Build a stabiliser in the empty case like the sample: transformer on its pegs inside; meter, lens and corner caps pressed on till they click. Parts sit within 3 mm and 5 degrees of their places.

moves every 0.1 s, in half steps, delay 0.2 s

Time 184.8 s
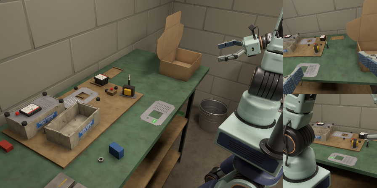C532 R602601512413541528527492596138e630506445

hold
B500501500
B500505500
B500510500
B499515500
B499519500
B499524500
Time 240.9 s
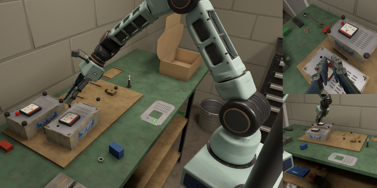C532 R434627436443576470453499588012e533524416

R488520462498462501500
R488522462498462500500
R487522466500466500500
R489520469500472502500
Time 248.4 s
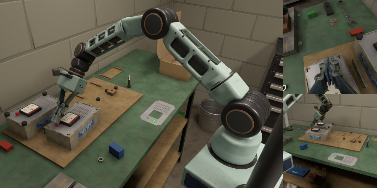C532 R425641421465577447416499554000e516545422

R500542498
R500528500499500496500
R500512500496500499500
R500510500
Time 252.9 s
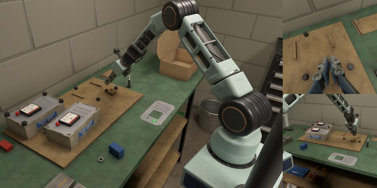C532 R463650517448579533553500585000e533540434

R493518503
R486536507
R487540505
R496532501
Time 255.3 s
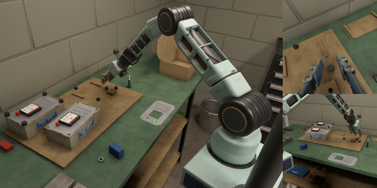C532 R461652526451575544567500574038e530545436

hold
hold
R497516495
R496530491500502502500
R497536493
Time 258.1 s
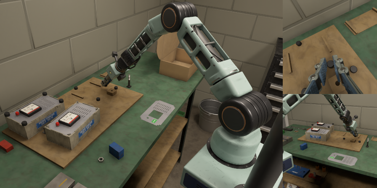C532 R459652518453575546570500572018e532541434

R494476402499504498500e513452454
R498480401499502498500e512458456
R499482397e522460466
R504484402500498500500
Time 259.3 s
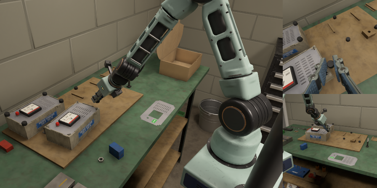C532 R459639456451575545568500573018e544516413

R500500500
hold
hold
hold
hold
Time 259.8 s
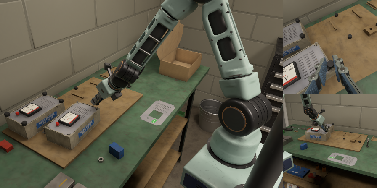C532 R459639454451575545568500573018e544516412

R500506492
R502512484
R501516488
R501518496
R502520500
R502522500498500500500
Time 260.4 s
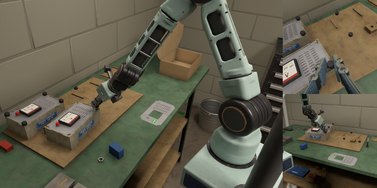C532 R459641452451575545568500573018e543517413

R502534500495500497500
R502544500494500492500
R502544500
R498528500
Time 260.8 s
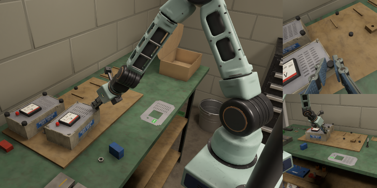C532 R459642452450574546568500573019e542519415

R500518498497500497500
R500508498499500498500
R500498498
R500490498500500500500
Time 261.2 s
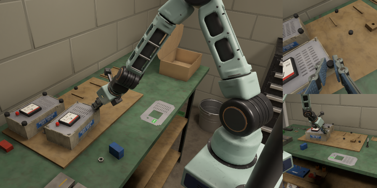C532 R459644452451575545568500573018e542519416

R500488498
hold
hold
hold
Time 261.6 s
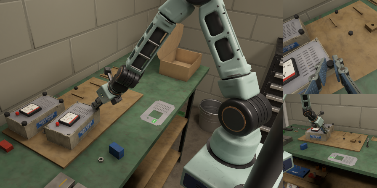C532 R459643452451575545568500573018e542518414

hold
hold
R499492504
R498484508
R495482511
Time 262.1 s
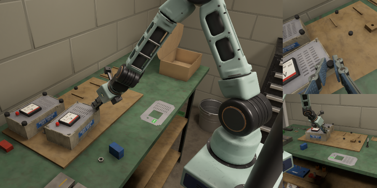C532 R459643452451575545568500573018e543518414

R494486515
R496492509
hold
R500500500
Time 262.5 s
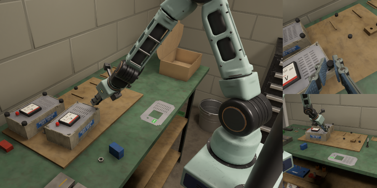C532 R458639454452575545568500573018e544516412

hold
hold
hold
R498498524502500500500
R495498550501500502500
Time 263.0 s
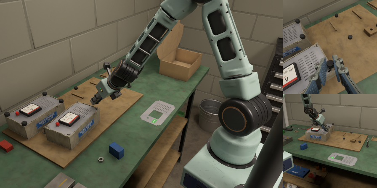C532 R458639454451575545568500573018e544516412

R493506576501500502500
R491514590501500502500
R491518599503500505500
R495518601
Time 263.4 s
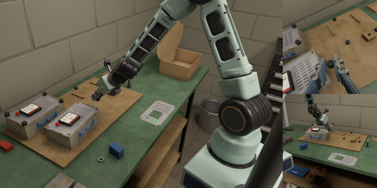C532 R457639464451574546568500573018e544518416

R497518600
R497518600
R499518600
R504518599
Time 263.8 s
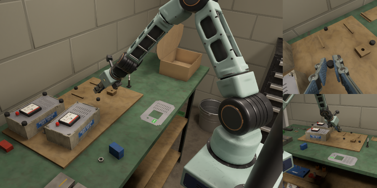C532 R456643486450573547568500573018e544527428

R510520599500500498500
R513524595499500498500
R513536587499500498500
R511550575499498498500
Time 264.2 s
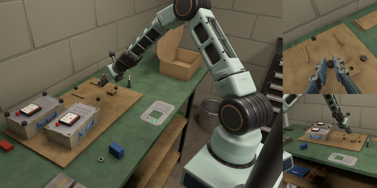C532 R457648508450573546568500573018e541535435

R507554549
R503546523500500500500
R500534508
R500522500
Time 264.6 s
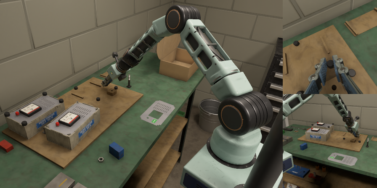C532 R460657524451575544567500574018e537547442

R500512500
hold
hold
hold
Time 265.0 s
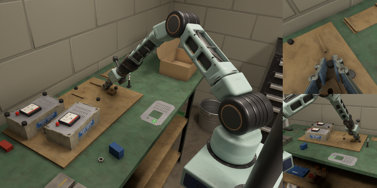C532 R460662525451575545567500574018e538551445

hold
R500504498
R500502498
hold
R500502498500500500519
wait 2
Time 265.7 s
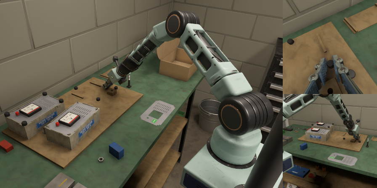C532 R460662525451575545567500574018e538551445

hold
hold
hold
R500500500
R500484502
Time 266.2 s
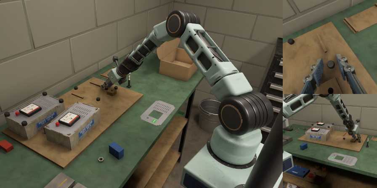C532 R460662524451575545567500574037e539551445

R500464502
R498452500
R500456498
R500474500
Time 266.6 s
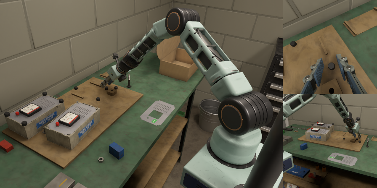C532 R460657525451575545567500574037e538548443

hold
hold
hold
hold
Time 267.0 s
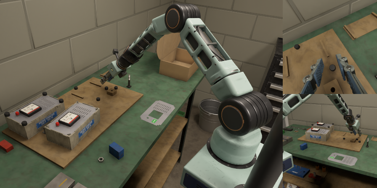C532 R460652525451575545567500574037e536544440

R500516498
R500532498499502498500
R502536500
R500530500500500500500
R502524500
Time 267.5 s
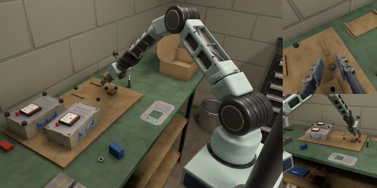C532 R460656524452575545568500574037e536546441

R500520500
R498510500
hold
hold
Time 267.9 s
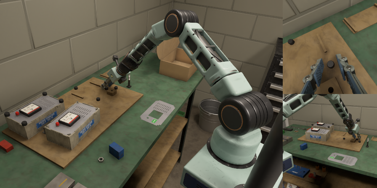C532 R460661524452575545568500574037e537550444

hold
hold
R500500500500500500462
hold
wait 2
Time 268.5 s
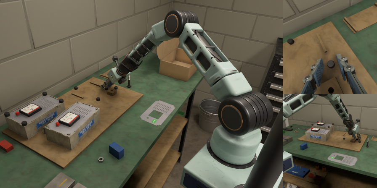C532 R460662524452575545568500574036e537550444

hold
hold
hold
hold
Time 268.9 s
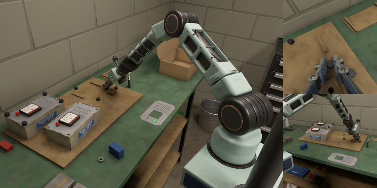C532 R460662524452575545568500574018e537550444

R501488496
R500464492
R497450470498502500500
R494452439499504498500
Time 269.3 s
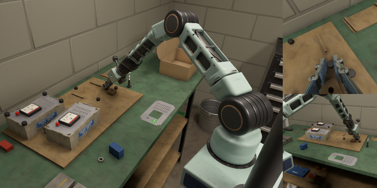C532 R460661524452575545568500574018e537550443

R492460418499504498500
R493468408499504498500
R494476404
R494478404499502498500
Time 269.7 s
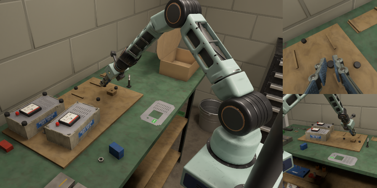C532 R458651513453576545569500573018e535538434

R495478405e494456439
R498480403
R502480404
R504478404500498500500
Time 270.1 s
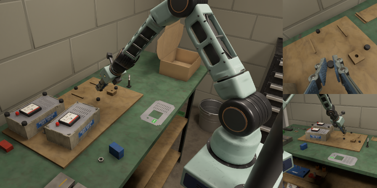C532 R457645491454576546570500571018e536527422

R504476402500496500500
R508478405500496502500
R508488414500496502500
R506500432502496500500
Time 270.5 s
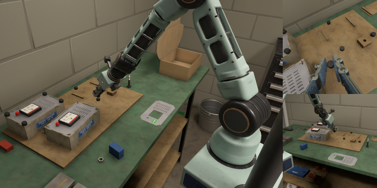C532 R457640470453576545569500572018e539519412

R502506457
R500504482
hold
R500500500
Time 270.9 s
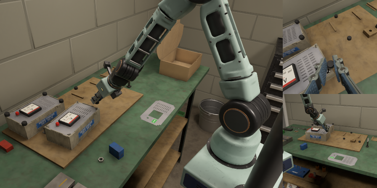C532 R458639455452575545568499574018e541515407

hold
hold
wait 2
R502508490
R506514483
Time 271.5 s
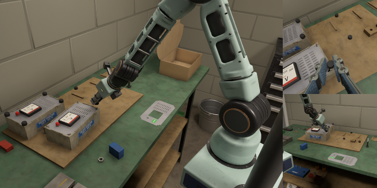C532 R458639454452575545567500574018e541515407

R505518487
R501518494
R498520500
R498522500498500500500
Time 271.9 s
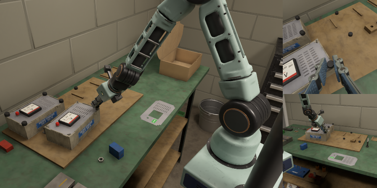C532 R459642452452575545568499574018e540516408

R500524500497500497500
R500534500
R500536500
R498532500
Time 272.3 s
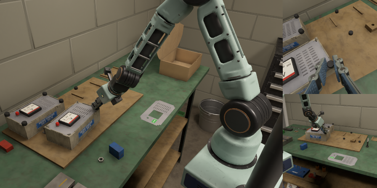C532 R459644452452575545568500574018e539518410

R498522500
R500512500497500497500
R500502500498500500500
R500494500
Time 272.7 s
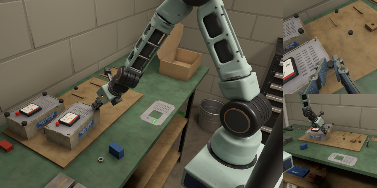C532 R459644452452575545568500574018e539518410

R500492500
hold
hold
hold
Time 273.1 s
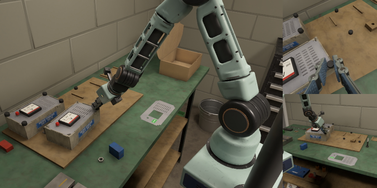C532 R459644452452576544568500574018e539517409

hold
R500496500
R500500500501500502500
R500502500
R500502500500500500513
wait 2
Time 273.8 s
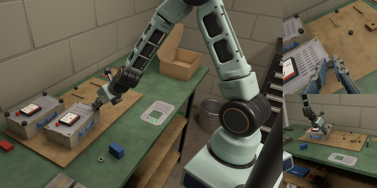C532 R459644452451575545568500574018e539518410

hold
R502498500
R504484511500504500500
R506470528500510500500
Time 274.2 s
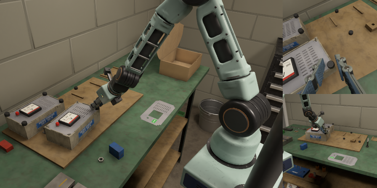C532 R459644452452575545568500574031e539518410

R510476554500522500500e493494478
R514492581502532500506e477508493
R515508594502534500500e471520510
R517512603501534502500e469526519
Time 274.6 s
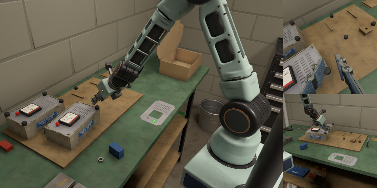C532 R460639459456575549574500567031e540516407

R519514605501532502500e469530526
R518516601502530500500e472534532
R520520599502530500500
R520522601502530500500
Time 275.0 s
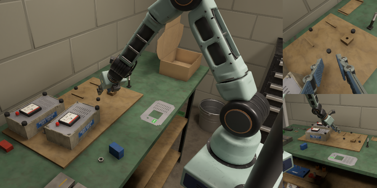C532 R464642481468574559588501547037e533521410

R519524603504532501500
R520524601504532501500
R519526597504532501500
R517524594504534501500
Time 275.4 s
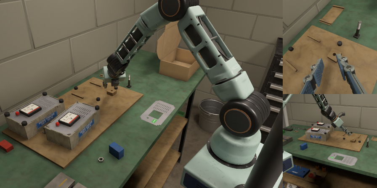C532 R469646503483574566597500525037e527531420

R511522575502530500500
R509516551502522500500
R505506524504512501500
R501500506
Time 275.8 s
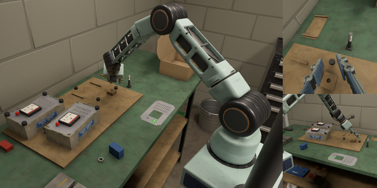C532 R472652523500573568600500500037e524545430

R498498500
hold
hold
hold
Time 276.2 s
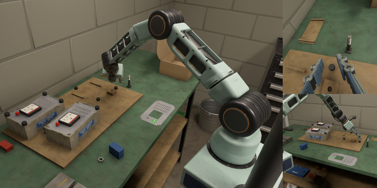C532 R473653526503572570600501495037e523548431

R498514501
R495528503500498500500
R496534501
R498530500
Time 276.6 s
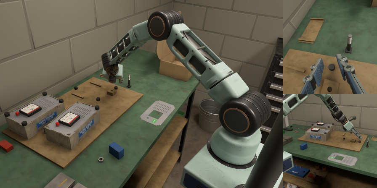C532 R473655526503572570600501495037e522549432

R500524500
R500518500
R500508500
hold
